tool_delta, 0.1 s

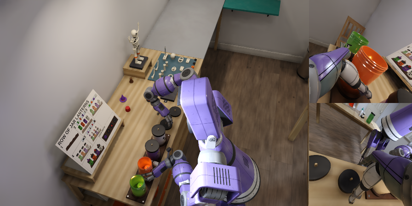R -13 1469 1084, 0 100 0, 76 0 -65, 96, tips 15 -12 123, 21 104 125, 4 106 126, -13 107 122. L -143 1490 731, -87 38 32, 34 0 94, 96, tips 15 9 124, 21 -103 125, 4 -103 126, -12 -103 121. Base. Camera 1552, -4 77 64, 100 6 0

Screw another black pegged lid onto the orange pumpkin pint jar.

R505503522501500490500t499500500i500501500r500500500 L500500500500500500500t500500500m500500500 B500500500
